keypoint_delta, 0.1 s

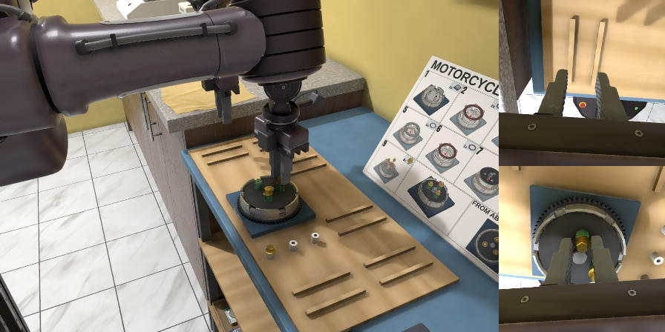R 47 490 707, 0 100 0, 60 0 -80, 20. L -79 459 925, 0 100 -1, 40 0 -92, 30. Base. Camera 580, -2 55 83, 100 4 0

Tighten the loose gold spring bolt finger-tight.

R500500500495500504505499497 L500500500500500500500500500 B500500500
